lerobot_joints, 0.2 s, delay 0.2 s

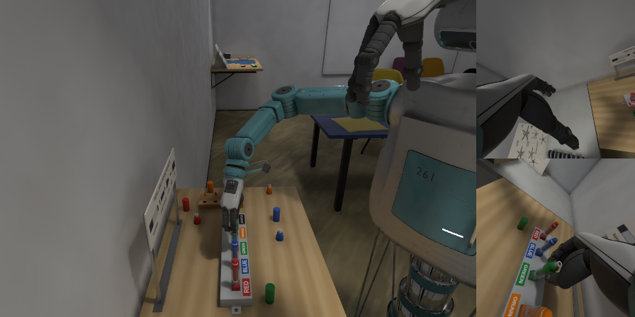R joints 68 73 -82 98 92 -39 -21, 478 -353 919, -1 -1 -100, 77 64 -1, 16, tips 13 29 124, 24 61 126, 6 58 125. L joints 123 7 -60 75 72 -115 61, 471 28 1383, 0 0 -100, -100 0 0, 96, tips 15 12 123, 21 -106 124, 4 -106 125. Torso joints 350. Base. Camera 834 252 1465, -48 -77 -43, -85 53 -1
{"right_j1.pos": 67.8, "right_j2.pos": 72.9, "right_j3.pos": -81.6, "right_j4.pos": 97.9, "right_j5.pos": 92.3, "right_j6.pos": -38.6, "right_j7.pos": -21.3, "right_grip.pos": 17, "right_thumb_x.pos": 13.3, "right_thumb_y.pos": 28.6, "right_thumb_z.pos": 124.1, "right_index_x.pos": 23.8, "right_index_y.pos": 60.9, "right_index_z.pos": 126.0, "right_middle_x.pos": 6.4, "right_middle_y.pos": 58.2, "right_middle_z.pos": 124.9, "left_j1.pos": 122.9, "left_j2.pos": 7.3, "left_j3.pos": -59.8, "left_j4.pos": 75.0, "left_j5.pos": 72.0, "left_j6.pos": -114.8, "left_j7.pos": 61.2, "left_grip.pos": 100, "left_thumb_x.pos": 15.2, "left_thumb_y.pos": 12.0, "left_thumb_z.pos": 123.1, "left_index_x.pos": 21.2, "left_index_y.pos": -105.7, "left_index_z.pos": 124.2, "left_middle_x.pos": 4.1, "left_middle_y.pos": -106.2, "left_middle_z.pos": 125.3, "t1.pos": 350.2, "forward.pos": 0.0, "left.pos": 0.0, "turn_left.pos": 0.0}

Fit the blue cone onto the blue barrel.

{"right_j1.pos": 66.6, "right_j2.pos": 74.3, "right_j3.pos": -82.8, "right_j4.pos": 110.6, "right_j5.pos": 50.0, "right_j6.pos": -43.7, "right_j7.pos": 43.8, "right_grip.pos": 0, "right_thumb_x.pos": 18.3, "right_thumb_y.pos": 48.6, "right_thumb_z.pos": 118.1, "right_index_x.pos": 21.9, "right_index_y.pos": 49.0, "right_index_z.pos": 121.9, "right_middle_x.pos": 6.1, "right_middle_y.pos": 50.1, "right_middle_z.pos": 120.8, "left_j1.pos": 123.0, "left_j2.pos": 7.3, "left_j3.pos": -59.8, "left_j4.pos": 74.9, "left_j5.pos": 72.0, "left_j6.pos": -114.8, "left_j7.pos": 61.1, "left_grip.pos": 100, "left_thumb_x.pos": 15.2, "left_thumb_y.pos": 12.0, "left_thumb_z.pos": 123.1, "left_index_x.pos": 21.2, "left_index_y.pos": -105.7, "left_index_z.pos": 124.2, "left_middle_x.pos": 4.1, "left_middle_y.pos": -106.2, "left_middle_z.pos": 125.3, "t1.pos": 349.9, "forward.pos": -0.2, "left.pos": -0.1, "turn_left.pos": 0.0}
